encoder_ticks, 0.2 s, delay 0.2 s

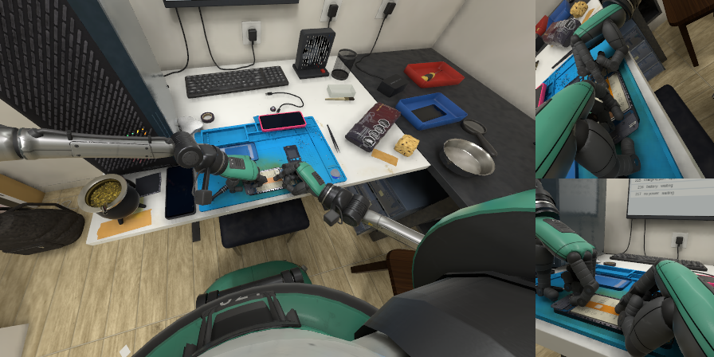R joints -23 52 -14 122 -152 -10 -141, 398 -134 16, 39 70 -60, 82 4 58, 0, tips 21 44 81, 17 48 125, 6 44 74, -10 40 66, -22 39 59. L joints 101 31 -120 108 98 -24 -23, 391 -42 2, 0 -4 -100, -1 100 -4, 14, tips 17 -26 106, 17 -67 107, 6 -44 74, -10 -40 66, -22 -39 59. Torso joints 204. Camera 146 -19 475, 49 -16 -86, -25 -97 4
1790,2640,1889,3439,319,1934,439,0,21,44,81,17,48,125,6,44,74,-10,40,66,-22,39,59,3201,2396,687,3277,3162,1769,1787,14,17,-26,106,17,-67,107,6,-44,74,-10,-40,66,-22,-39,59,204

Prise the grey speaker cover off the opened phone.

1794,2639,1884,3434,318,1936,439,0,22,45,81,17,43,123,6,44,74,-10,40,66,-22,38,60,3197,2394,687,3273,3161,1770,1786,11,18,-29,106,17,-65,108,6,-44,74,-10,-40,67,-21,-39,60,203
